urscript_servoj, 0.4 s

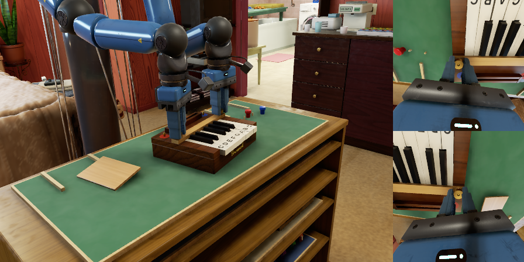R joints -30 43 44 0 -88 166, 590 84 96, 0 0 -100, 70 -72 0, 20. L joints 6 10 98 0 -108 -167, 490 261 93, 0 0 -100, 33 -94 0, 20. Torso joints 703. Base. Camera 1330 -205 423, -84 39 -38, 44 90 -5
servoj([-0.5314, 0.7584, 0.7713, 0.0022, -1.5330, 2.9025]) # right
rq_move(199) # right
servoj([0.1109, 0.1713, 1.7040, 0.0005, -1.8767, -2.9178]) # left
rq_move(200) # left
set_torso([0.703])
set_base([0.000, 0.000, 0.0000])

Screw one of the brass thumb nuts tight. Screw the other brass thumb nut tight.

servoj([-0.5320, 0.7588, 0.7676, 0.0018, -1.5295, 2.9028]) # right
rq_move(159) # right
servoj([0.1155, 0.1685, 1.7066, 0.0080, -1.8716, -2.9275]) # left
rq_move(254) # left
set_base([0.000, 0.000, -0.0003])
